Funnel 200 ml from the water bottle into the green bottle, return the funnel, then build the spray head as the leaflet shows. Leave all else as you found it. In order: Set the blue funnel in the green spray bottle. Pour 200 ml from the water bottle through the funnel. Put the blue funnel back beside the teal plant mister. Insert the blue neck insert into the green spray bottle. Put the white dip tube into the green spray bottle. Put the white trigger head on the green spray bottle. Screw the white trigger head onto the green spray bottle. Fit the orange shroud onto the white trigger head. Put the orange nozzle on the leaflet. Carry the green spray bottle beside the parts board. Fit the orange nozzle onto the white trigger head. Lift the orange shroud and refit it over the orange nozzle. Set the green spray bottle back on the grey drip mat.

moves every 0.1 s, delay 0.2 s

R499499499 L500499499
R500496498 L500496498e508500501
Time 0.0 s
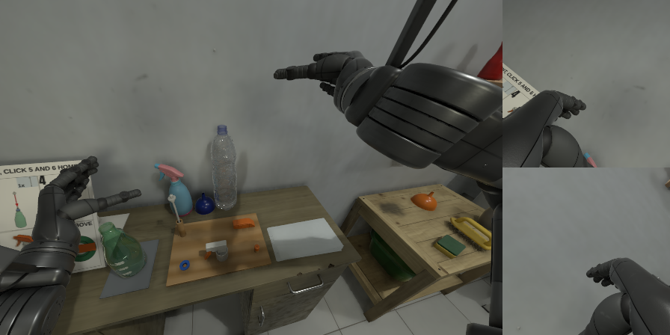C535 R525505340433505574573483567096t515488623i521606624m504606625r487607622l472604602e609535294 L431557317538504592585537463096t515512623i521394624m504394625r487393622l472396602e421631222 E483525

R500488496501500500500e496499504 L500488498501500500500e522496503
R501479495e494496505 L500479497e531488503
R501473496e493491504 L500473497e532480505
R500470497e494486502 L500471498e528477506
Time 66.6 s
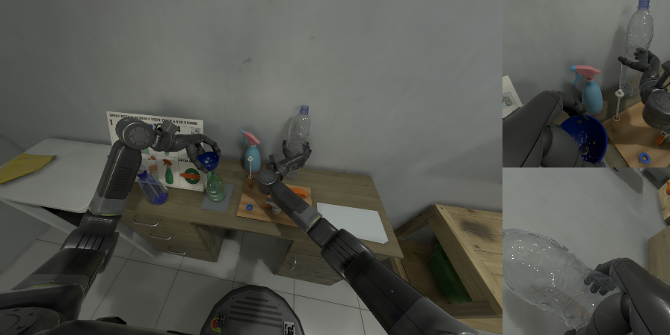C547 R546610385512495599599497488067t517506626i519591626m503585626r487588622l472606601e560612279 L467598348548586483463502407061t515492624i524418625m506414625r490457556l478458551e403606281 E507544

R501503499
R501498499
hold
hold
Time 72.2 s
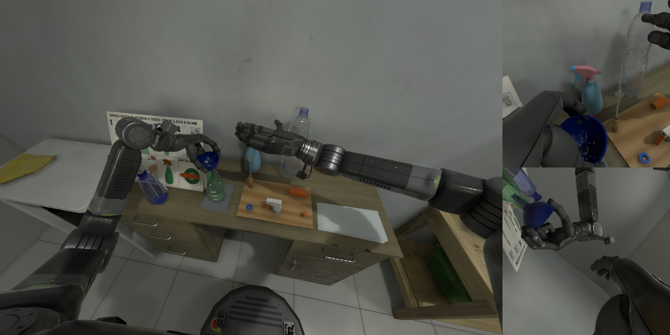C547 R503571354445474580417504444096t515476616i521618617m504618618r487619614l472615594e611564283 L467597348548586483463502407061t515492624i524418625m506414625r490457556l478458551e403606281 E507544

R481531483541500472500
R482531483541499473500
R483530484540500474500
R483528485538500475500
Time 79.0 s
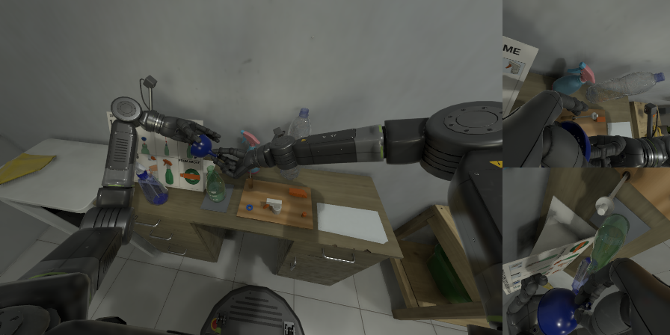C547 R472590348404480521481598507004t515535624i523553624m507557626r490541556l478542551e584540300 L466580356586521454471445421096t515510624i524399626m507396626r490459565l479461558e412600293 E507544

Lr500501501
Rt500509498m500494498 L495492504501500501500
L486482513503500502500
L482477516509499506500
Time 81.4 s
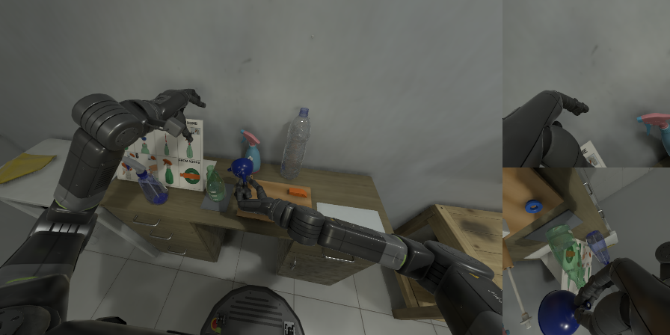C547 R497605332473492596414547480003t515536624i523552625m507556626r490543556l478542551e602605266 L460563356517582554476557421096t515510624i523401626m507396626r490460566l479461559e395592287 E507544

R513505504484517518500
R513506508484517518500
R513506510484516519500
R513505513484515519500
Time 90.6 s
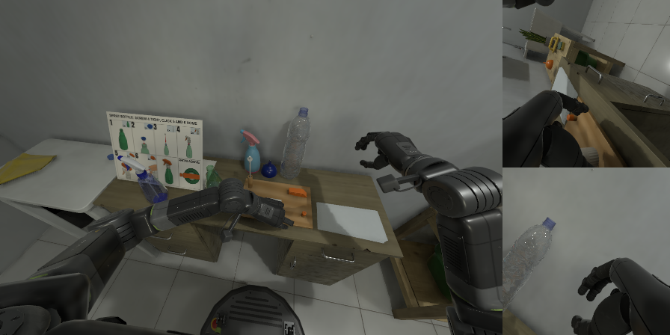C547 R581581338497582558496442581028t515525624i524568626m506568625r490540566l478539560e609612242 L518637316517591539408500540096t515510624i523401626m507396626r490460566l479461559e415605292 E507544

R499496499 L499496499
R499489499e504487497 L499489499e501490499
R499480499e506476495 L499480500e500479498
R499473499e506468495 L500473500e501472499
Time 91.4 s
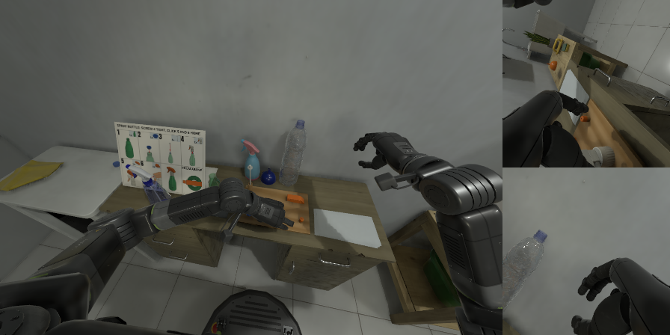C545 R581580342497582558496442581028t515525624i524568626m506568625r490540566l478539560e613609245 L519636320517590539408500540096t515510624i523401626m507396626r490460566l479461559e415603296 E507544

R499486500e501478492 L499486499e500479496
Re501487493
R499499500
hold
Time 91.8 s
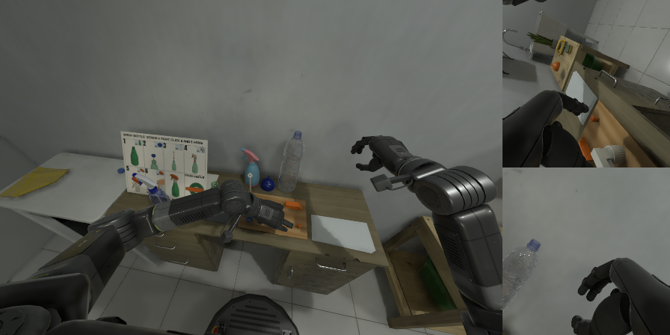C544 R581583344497582558496442581028t515525624i524568626m506568625r490540566l478539560e614608244 L519639322517590539408500540096t515510624i523401626m507396626r490460566l479461559e416604296 E507544

hold
hold
hold
B500506501
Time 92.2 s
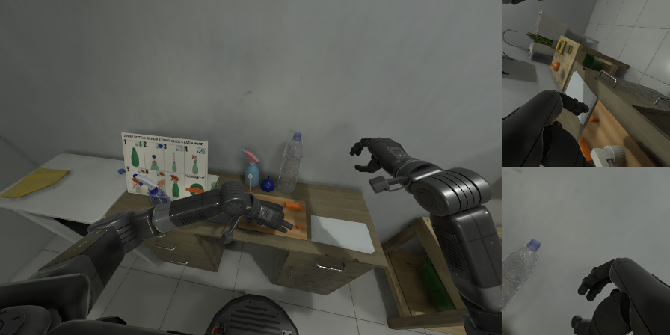C545 R581583344497582558496442582028t515525624i524568626m506568625r490540566l478539560e614608244 L519639322517591539408500540096t515510624i523401626m507396626r490460566l479461559e415604296 E507544

B499520503
B498534505
B498542506
B498541506
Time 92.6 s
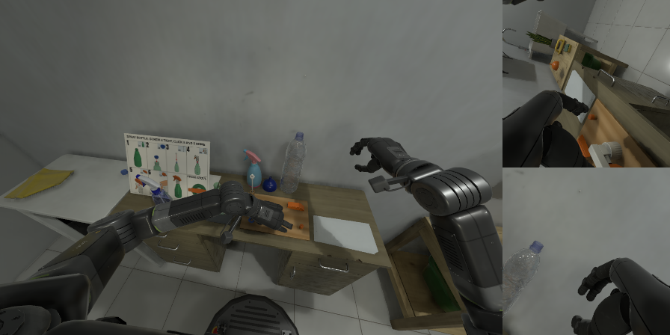C545 R580584344496582558496442582028t515525624i524568626m506568625r490540566l478539560e611608245 L517639322516591539408499540096t515510624i523401626m507396626r490460566l479461559e412603296 E507544

B499531505
B500513502
hold
hold
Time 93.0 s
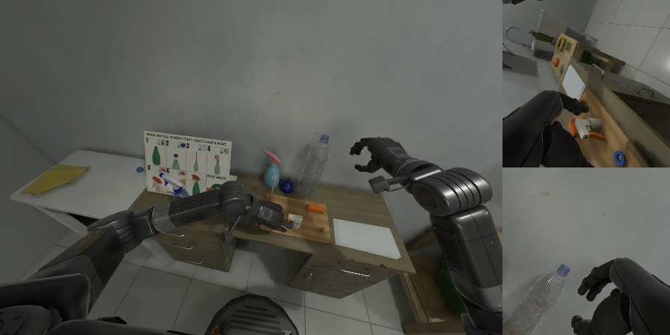C545 R582582344498582558495442581028t515525624i524568626m506568625r490540566l478539560e618608244 L520639322518590539408501540096t515510624i523401626m507396626r490460566l479461559e420604296 E507544

hold
hold
hold
hold
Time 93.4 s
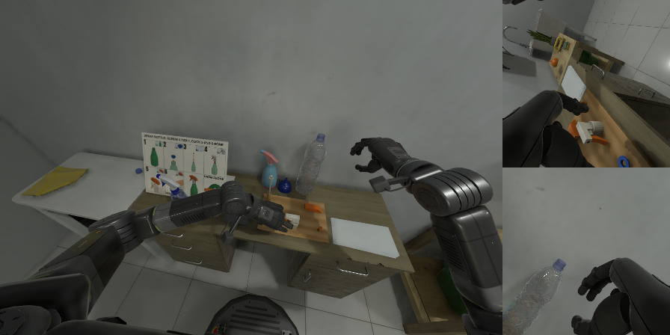C545 R581584344497582558496442581028t515525624i524568626m506568625r490540566l478539560e613608244 L518639322516591539408500540096t515510624i523401626m507396626r490460566l479461559e414604296 E507544

hold
hold
hold
hold
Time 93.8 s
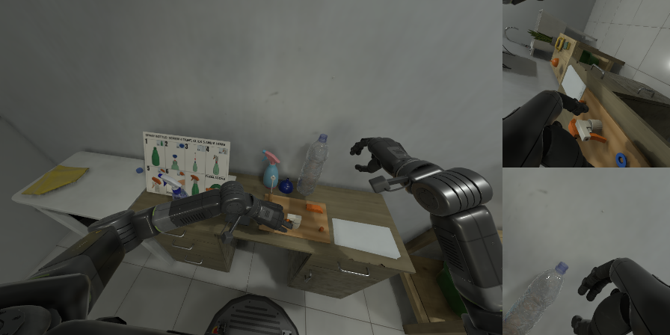C545 R581583344497582558496442581028t515525624i524568626m506568625r490540566l478539560e614608244 L519639322517591539408500540096t515510624i523401626m507396626r490460566l479461559e415604296 E507544

hold
Li499495499m499507500
Lt500501500i496495498m498529494
Lt500502499i493495498m499552473
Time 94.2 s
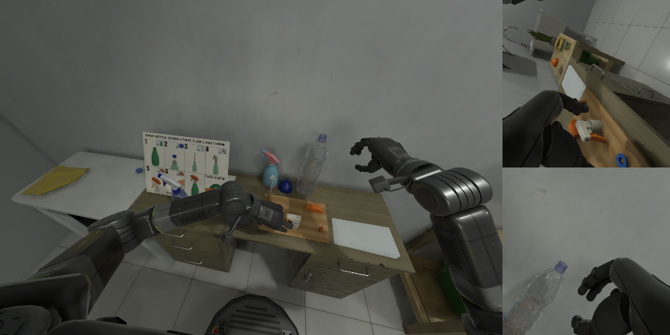C545 R581583344497582558496442581028t515525624i524568626m506568625r490540566l478539560e614608244 L519639322517591539408500540096t515510624i523400626m506398626r490460566l479461559e416604296 E507544

Lt500502499i493497498m500548456
Li497498499m498526459
Lm500511476
Li498496499m501502492
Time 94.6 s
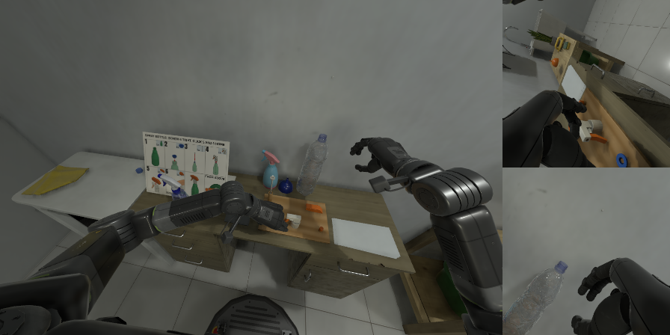C545 R581583344497582558496442581028t515525624i524568626m506568625r490540566l478539560e614608244 L519639322517591539408500540070t515512623i517398625m505454584r490460566l479461559e415604296 E507544

Lm501501497
hold
hold
hold
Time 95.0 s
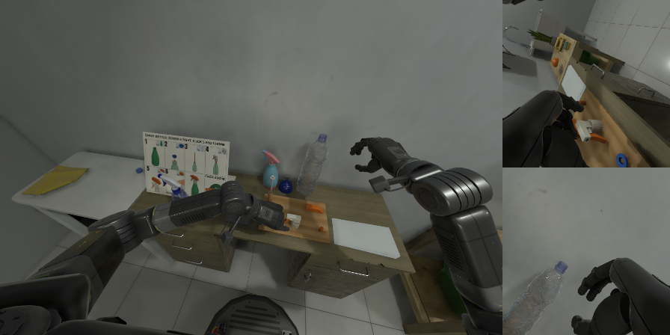C545 R581583344497582558496442581028t515525624i524568626m506568625r490540566l478539560e614608244 L519639322517591539408500540071t515512623i515395624m506456575r490460566l479461559e415604296 E507544

hold
Rt500499500i500501500
Rt500492502i500510502m500505501r500499503l501500501
Rt500480502i499523502m500517502r499500522l502496511
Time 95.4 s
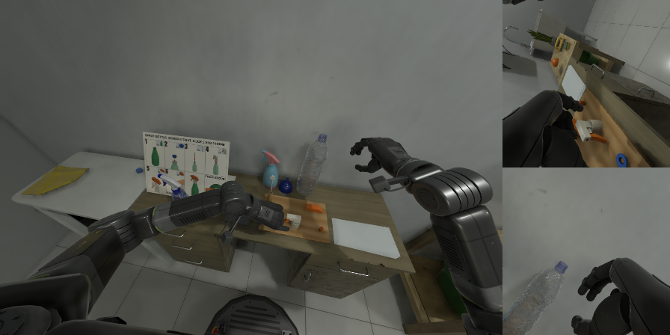C545 R581583344497582558496442581028t515525624i524569626m506568625r490540566l478539560e614608244 L519639322517591539408500540071t515512623i515394624m506457575r490460566l479461559e415604296 E507544

Rt500470500i498528500m499526502r497523549l499507535
Rt500472497i497523497m498529500r495550551l495538546
Ri498515497m498522498r498564529l491565529
Rt500492498r500539507l494550509
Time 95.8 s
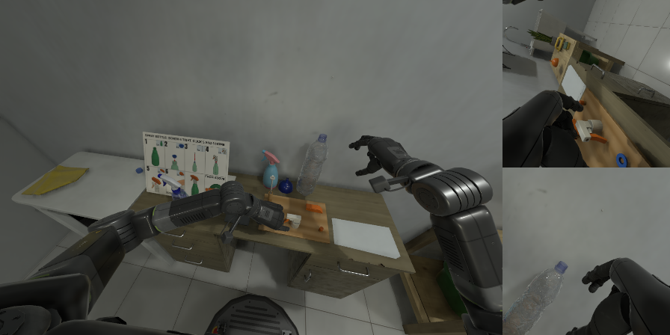C545 R581583344497582558496442581086t515496625i522599626m505594627r487561616l478547597e614608244 L519639322517591539408500540071t515512623i515394624m506457575r490460566l479461559e415604296 E507544

Rr502519498l498528494
Rr501508498l500510495
hold
Rl500504498
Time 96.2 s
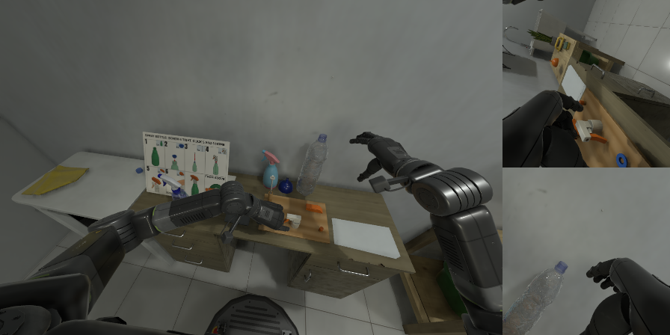C545 R581583344497582558496442581096t515488623i521605624m504606625r488604622l472601604e614608244 L519639322517591539408500540071t515512623i515394624m506457575r490460566l479461559e415604296 E507544

hold
hold
hold
hold
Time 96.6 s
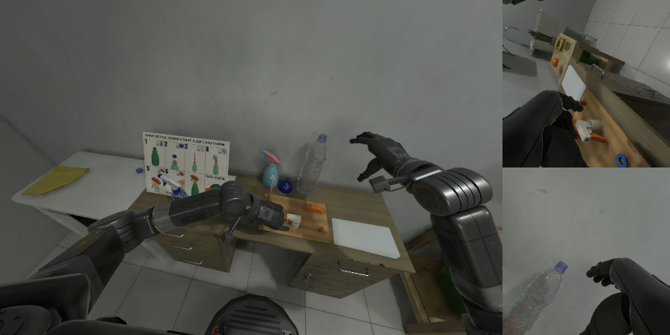C545 R581583344497582558496442581096t515488623i521606624m504606625r488607621l472604602e614608244 L519639322517591539408500540071t515512623i515394624m506457575r490460566l479461559e415604296 E507544

hold
hold
hold
hold
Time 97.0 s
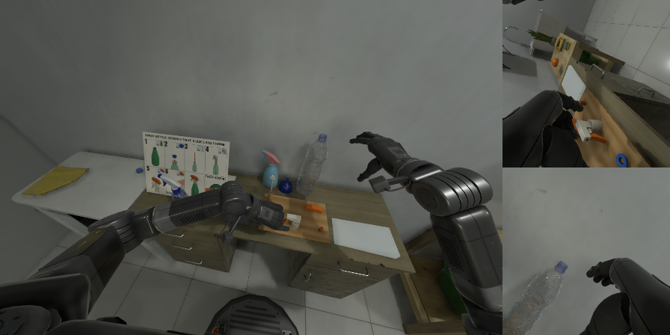C545 R581583344497582558496442581096t515488623i521606624m504606625r488607621l472604602e614608244 L519639322517591539408500540071t515512623i515394624m506457575r490460566l479461559e415604296 E507544

hold
hold
hold
hold
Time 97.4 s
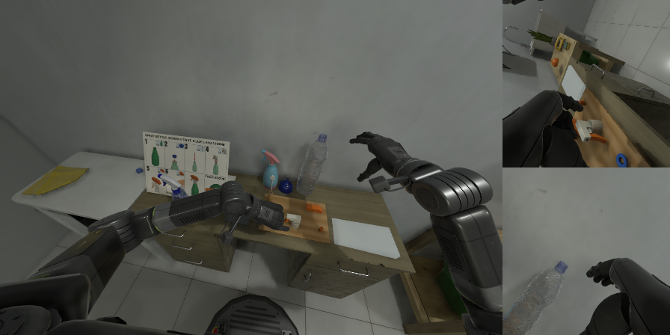C545 R581583344497582558496442581096t515488623i521606624m504606625r488607621l472604602e614608244 L519639322517591539408500540071t515512623i515394624m506457575r490460566l479461559e415604296 E507544

hold
hold
hold
hold
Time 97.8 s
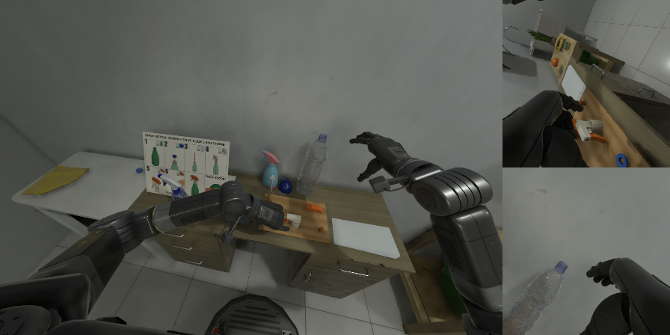C545 R581583344497582558496442581096t515488623i521606624m504606625r488607621l472604602e614608244 L519639322517591539408500540071t515512623i515394624m506457575r490460566l479461559e415604296 E507544

hold
hold
hold
hold
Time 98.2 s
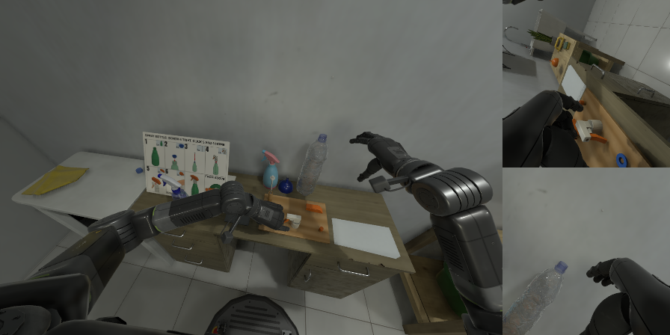C545 R581583344497582558496442581096t515488623i521606624m504606625r488607621l472604602e614608244 L519639322517591539408500540071t515512623i515394624m506457575r490460566l479461559e415604296 E507544

hold
hold
hold
hold
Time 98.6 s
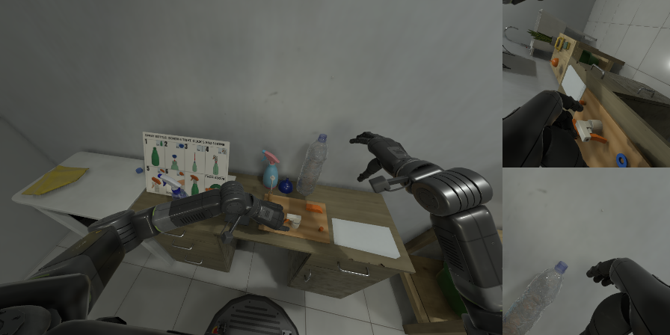C545 R581583344497582558496442581096t515488623i521606624m504606625r488607621l472604602e614608244 L519639322517591539408500540071t515512623i515394624m506457575r490460566l479461559e415604296 E507544

hold
hold
hold
hold
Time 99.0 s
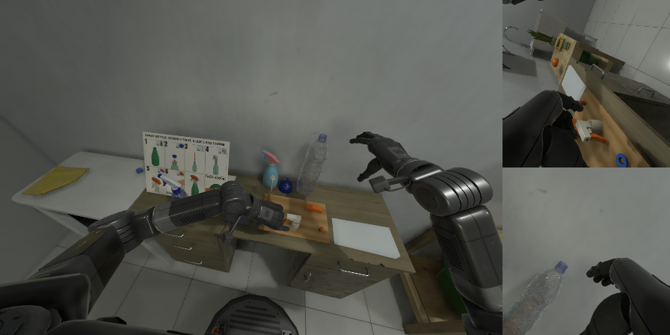C545 R581583344497582558496442581096t515488623i521606624m504606625r488607621l472604602e614608244 L519639322517591539408500540071t515512623i515394624m506457575r490460566l479461559e415604296 E507544

hold
hold
hold
hold
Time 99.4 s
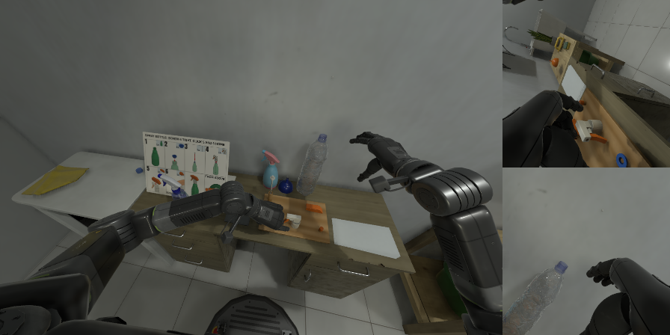C545 R581583344497582558496442581096t515488623i521606624m504606625r488607621l472604602e614608244 L519639322517591539408500540071t515512623i515394624m506457575r490460566l479461559e415604296 E507544

hold
hold
hold
hold
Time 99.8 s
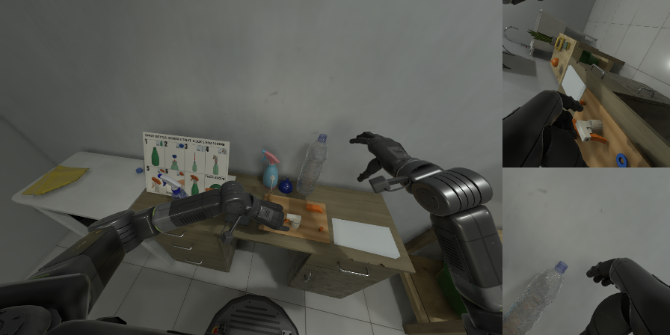C545 R581583344497582558496442581096t515488623i521606624m504606625r488607621l472604602e614608244 L519639322517591539408500540071t515512623i515394624m506457575r490460566l479461559e415604296 E507544

hold
hold
hold
hold
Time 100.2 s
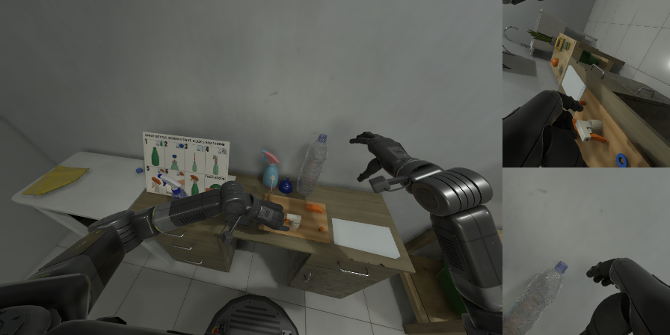C545 R581583344497582558496442581096t515488623i521606624m504606625r488607621l472604602e614608244 L519639322517591539408500540071t515512623i515394624m506457575r490460566l479461559e415604296 E507544

hold
hold
hold
hold
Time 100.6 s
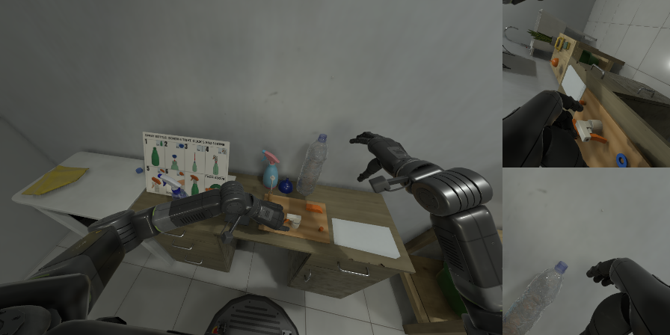C545 R581583344497582558496442581096t515488623i521606624m504606625r488607621l472604602e614608244 L519639322517591539408500540071t515512623i515394624m506457575r490460566l479461559e415604296 E507544

L501513511t500494502i500506502
L503526523t500487502i500513502
L503533529t500484501i500516501
L504531528i500512500
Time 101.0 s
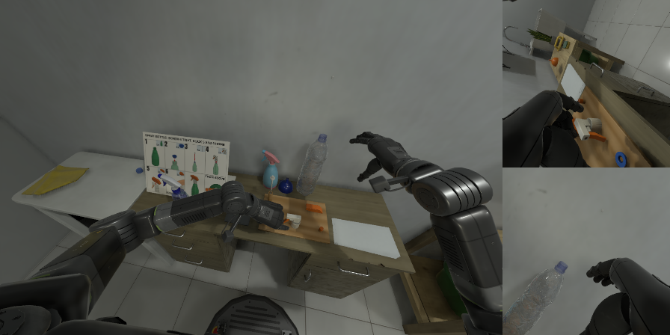C545 R581583344497582558496442581096t515488623i521606624m504606625r488607621l472604602e614608244 L519644326516591539408500540062t515506624i515401626m506457575r490460566l479461559e417604296 E507544

L503527524t500491500i500510500
L502520518t500489500i500511500
L500510510t500495500i500502500m500500499
Lt500492500i500505500m500500497r500499498l500499499
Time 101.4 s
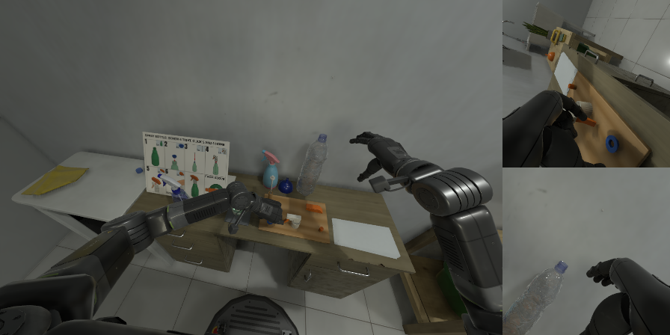C545 R581583344497582558496442582096t515488623i521606624m504606625r488607621l472604602e614608244 L521655336517591539408500540039t515491625i515418626m506457575r490460566l479461559e422606297 E507544

Lt500499500m499500500r500499500l501500500
Lt500497500m500500501r500500501l500500501
Li500502500l500500501
L499503500i500503500
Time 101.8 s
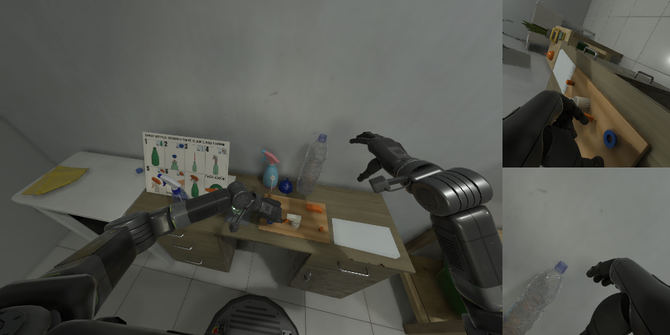C545 R581583344497582558496442581096t515488623i521606624m504606625r488607621l472604602e614608244 L521656337517591539408500540031t515486625i515422626m506457574r490459566l479461559e423606297 E507544

L499508499t501496500i500504500
L500512499t500497500
L500514499t500492499i500507499m500500498r500500498l500500498
L499513499t500499500i500501500m499500500r500500499l501500500
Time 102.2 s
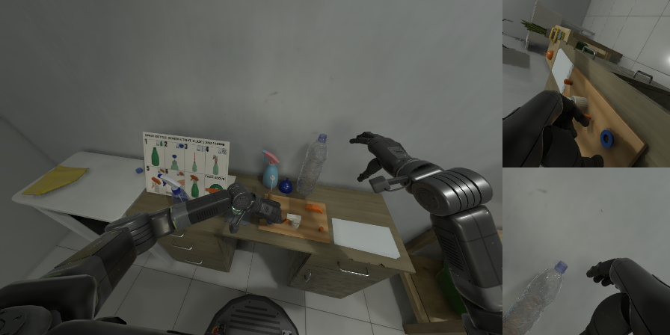C545 R581583344497582558496442581096t515488623i521606624m504606625r488607621l472604602e614608244 L521659337517591539408500540026t515482625i515426626m506456574r490460566l478461560e423607296 E507544

L499512499t500499500i500499500
L500509499t500501500m500500501r500500501l500500501
L500508500
L499504500
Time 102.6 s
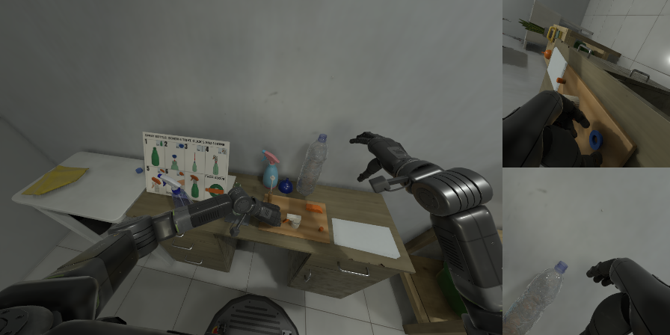C545 R581583344497582558496442581096t515488623i521606624m504606625r488607621l472604602e614608244 L521664337517591539408500540023t515480624i515427626m506457574r490460566l479461560e424609295 E507544

L498503500
Lt500501500
Li500499500
hold
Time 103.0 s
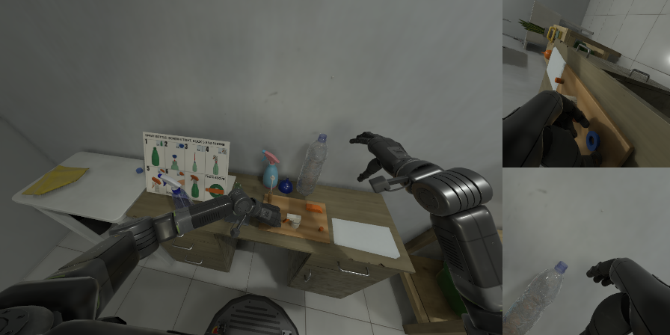C544 R581583344497582558496442581096t515488623i521606624m504606625r488607621l472604602e614608244 L521665337517590539408500540023t515480624i515427625m506457574r490460566l478461560e424609295 E507544

L498502500t501498500i500502500
L497500499t501496500i500504500
L496499499
L497498499t500496500i500505500
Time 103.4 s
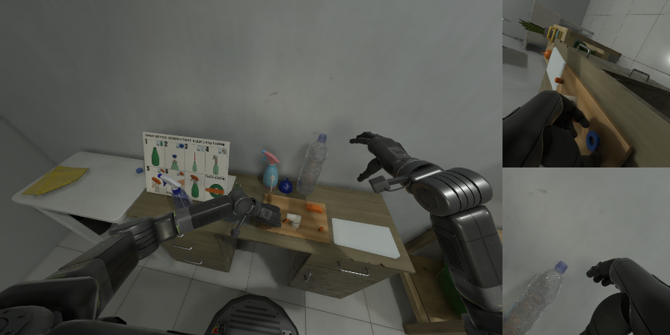C545 R581583344497582558496442581096t515488623i521606624m504606625r488607621l472604602e614608244 L521665337517590539408500540022t515479624i515427625m506457574r490460566l478461560e424609295 E507544

Lt500497500i500505500
Lt500497500i500505500
Lt500497500i500505500
Lt500497500i500505500
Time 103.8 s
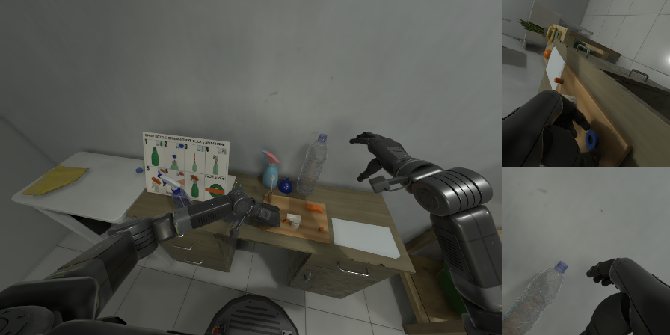C545 R581583344497582558496442581096t515488623i521606624m504606625r488607621l472604602e614608244 L521665336517591539408500540015t515475624i515433625m506457574r490460566l478461560e424609295 E507544

Lt500499500i500501500
Lt500497500i500504499m500500499r500500499l501500499
L499490500t501495499i501506498m500500497r500500497l501500497
L498474500t501493498i501507498
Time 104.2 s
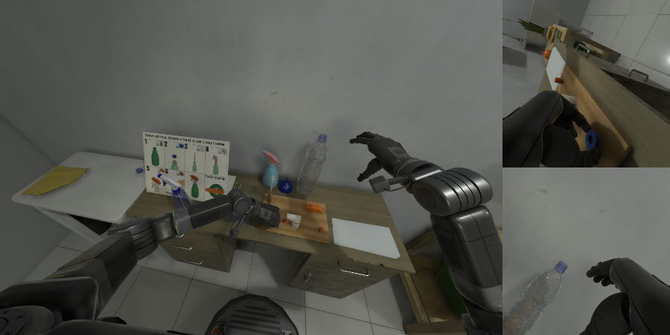C545 R581583344497582558496442581096t515488623i521606624m504606625r488607621l472604602e614608244 L521665337517591539408500540013t515474624i515435626m506457574r490460566l479461560e424609295 E507544

L492458504m500500497r500500497l500500497
L483450508t500493499m500500497r500500497l500500498
L474448512t500494499m500500497l500499498
L469449514m500500497r500499498l500499498
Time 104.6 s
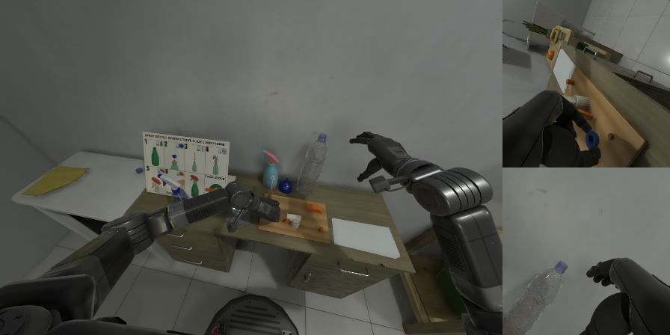C545 R581583344497582558496442581096t515488623i521606624m504606625r488607621l472604602e614608244 L518650338517590539408500540012t515473624i515436625m506456570r490460562l479461556e419604298 E507544

L466450516
L466450517
L467452517m500500499r500499499
L467455516
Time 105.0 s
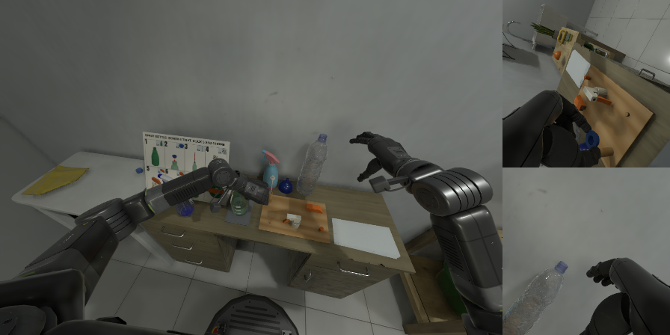C545 R581583344497582558496442581096t515488623i521606624m504606625r488607621l472604602e614608244 L505630344517590539408500540012t515473624i515436625m506456567r490459560l479460554e409594300 E507544

L468467515
L468482515
L474499511
L484510507
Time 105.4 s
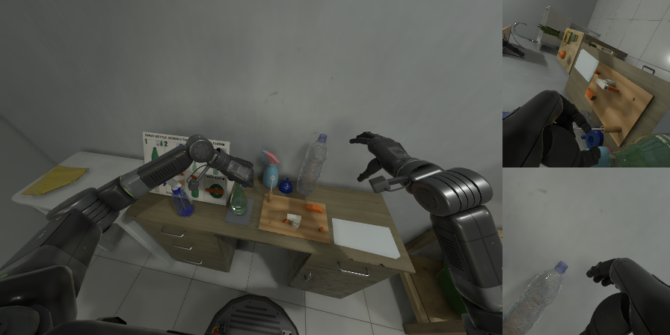C545 R581583344497582558496442581096t515488623i521606624m504606625r488607621l472604602e614608244 L492617351517590539408500540012t515473624i515436625m507456567r490458559l479460554e402587300 E507544

L493513502
L498508500
hold
hold
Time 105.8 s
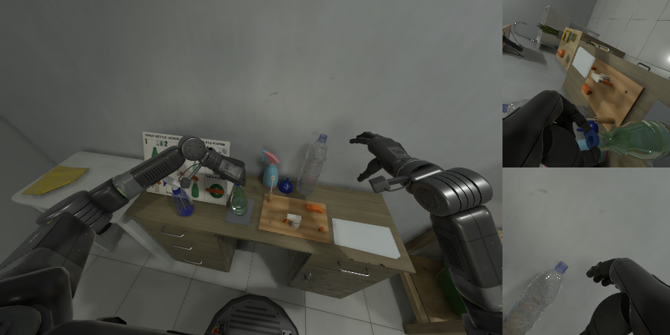C545 R581583344497582558496442582096t515488623i521606624m504606625r488607621l472604602e614608244 L488620353517591539408500540012t515473624i515436625m507456567r490458559l479460554e400587298 E507544

hold
hold
L499500500501500499500
L499501500503500498500
